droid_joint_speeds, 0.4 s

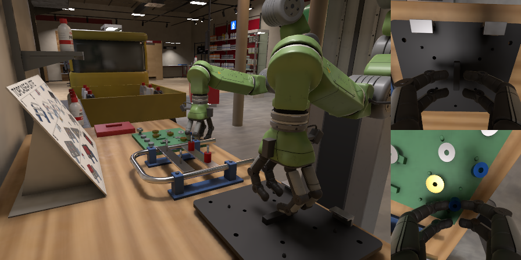R joints 9 -38 68 72 134 128 -83, 395 -246 1, 0 0 -100, -88 -47 0, 16, tips 18 -17 132, 18 15 132, -18 12 131, -18 -14 131. L joints 7 -10 54 66 56 -143 -41, 491 248 41, 0 0 -100, 0 100 0, 24, tips 18 20 131, 18 -20 131, -18 -20 131, -18 20 131. Torso joints 758. Base. Camera 818 536 302, -44 -85 -28, -89 46 0

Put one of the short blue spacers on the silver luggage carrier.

[-0.01, 0.00, 0.02, 0.00, -0.02, 0.03, -0.01, 1.00, 0.000, 0.017, -0.011, 0.000, -0.027, -0.014, 0.000, -0.027, -0.015, 0.000, 0.028, -0.016, 0.00, 0.00, 0.00, 0.00, 0.00, 0.00, 0.00, 0.81, 0.000, 0.000, 0.000, 0.000, 0.000, 0.000, 0.000, 0.000, 0.000, 0.000, 0.000, 0.000, 0.000, 0.000, 0.000, 0.000]
